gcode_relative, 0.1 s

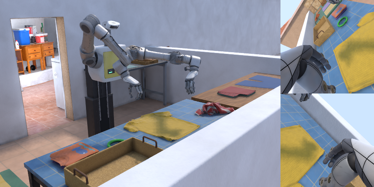R 540 -176 263, 0 -1 -100, 97 26 0, 35, tips 14 25 134, 25 76 136, 6 76 135, -11 77 131. L 747 197 253, 24 1 -97, -14 99 -2, 41, tips 14 -22 134, 25 -79 135, 6 -79 135, -11 -80 131. Base. Camera 1850 -1432 810, -68 68 -28, 71 70 -3

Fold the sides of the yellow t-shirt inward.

T1 G91 G1 X0.4 Y-0.2 Z-0.2 A0.0 B0.0 C0.0 S35.4
T2 G91 G1 X17.2 Y-4.5 Z-9.3 A0.7 B-2.0 C-2.2 S41.5
